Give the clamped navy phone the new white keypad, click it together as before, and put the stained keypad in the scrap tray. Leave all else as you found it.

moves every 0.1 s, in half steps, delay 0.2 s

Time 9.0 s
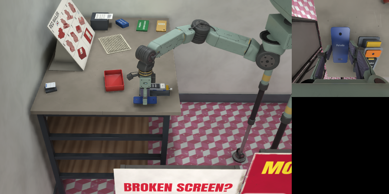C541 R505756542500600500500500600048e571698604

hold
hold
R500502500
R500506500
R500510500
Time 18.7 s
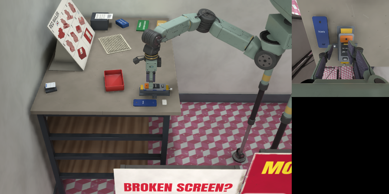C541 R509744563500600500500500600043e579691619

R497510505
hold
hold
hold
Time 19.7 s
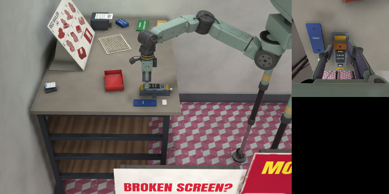C541 R507747564500600500500500600043e579692619

R500508500
hold
R500502500
R500502500500500500486
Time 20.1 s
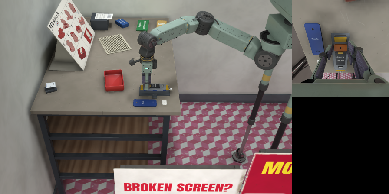C541 R507749564500600500500500600043e578693619

hold
hold
hold
hold
hold
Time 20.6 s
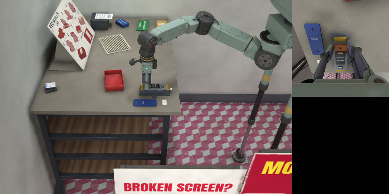C541 R507749564500600500500500600038e578693619

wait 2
R500496500
R500492500
R500484500
R500476498
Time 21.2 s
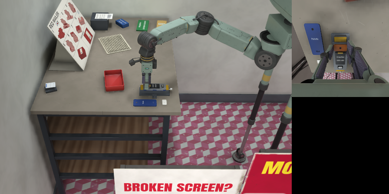C541 R507749564500600500500500600038e578693619

R500474500
R498476502
R494474513
R485476526
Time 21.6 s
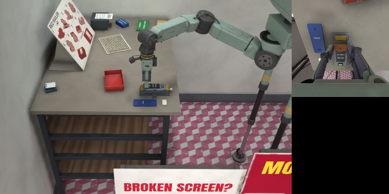C541 R507744565500600500500500600038e579691619

R472484548
R464496565
R459518572
R463540566
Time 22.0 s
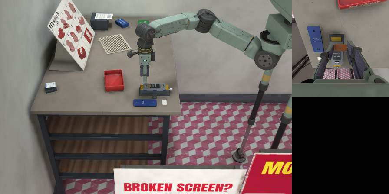C541 R501740574500600500500500600038e579690619

R472560548
R484566528
R492560513
R497546505
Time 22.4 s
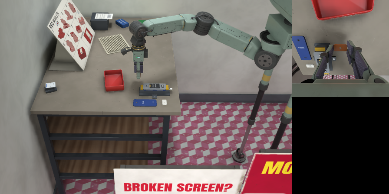C541 R496749584501600500500500600038e578697620

R500530500
R500514500
R500506500
R500506500500500500510
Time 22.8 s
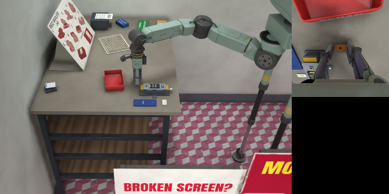C541 R495758585500600500500500600038e578700621

R500506500500500500505
hold
hold
hold
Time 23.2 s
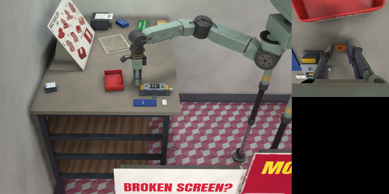C541 R495758585500600500500500600044e578700621

hold
R500496500
R500484500500500500512
R503462495
R511444490
R527438474
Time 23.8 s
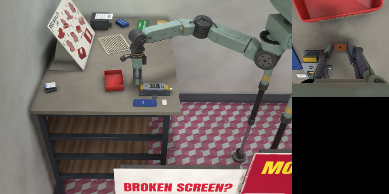C541 R496753585500600500500500600051e578698621

R545446458
R559464444
R566484439
R563498441e510496515
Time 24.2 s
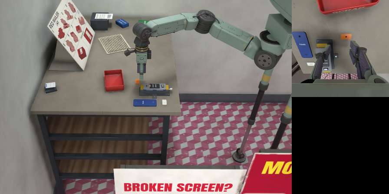C541 R506743575499600500500500600056e581691623

R556506450
R541514462
R527518474
R514516486
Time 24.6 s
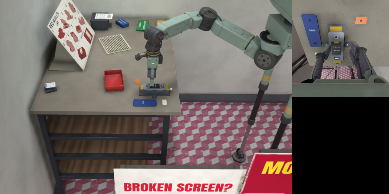C541 R515744566499600501500499600056e583690626

R503510495
hold
R500502500
hold
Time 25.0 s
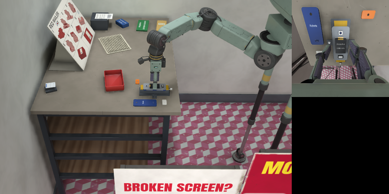C541 R517747564500600500500500600056e583691626

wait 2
R498506500
R498512500
R500514500
R500512500
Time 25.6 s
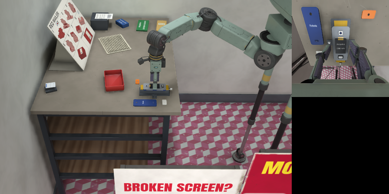C541 R517748564500600500500500600056e583692626

hold
R500504500
R500502500500500500484
hold
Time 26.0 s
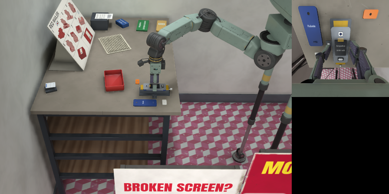C541 R517750564500600500500500600056e583693626

hold
hold
hold
hold
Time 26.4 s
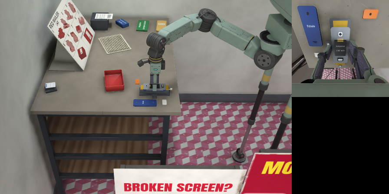C541 R517750565500600500500500600048e583693626

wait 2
R500496500
R500492500
R502484500
R502476498
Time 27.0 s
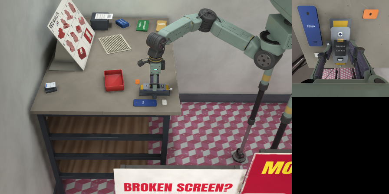C541 R517750565500600500500500600048e583693626

R500472500
R498476502
R500476516
R500476532
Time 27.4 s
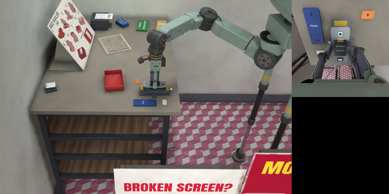C541 R517744565500600500500500600048e583690626

R500484557
R500494575
R499512585
R499528583
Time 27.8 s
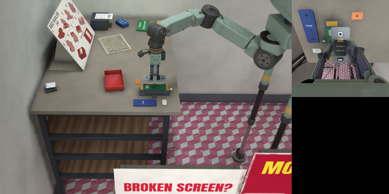C541 R517741578500600500500500600048e587689632

R501548564
R501560538
R500558518
R501548508
